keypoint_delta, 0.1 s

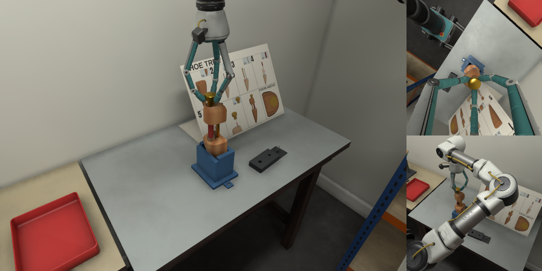R 18 301 578, 2 100 1, -67 1 74, 25, tips 0 -19 198, 17 8 199, -16 10 199. Base. Camera 577, 0 59 81, 100 1 0

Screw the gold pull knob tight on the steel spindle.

R501500499493500512505500489t500499500i500501500m500501500 B500500500
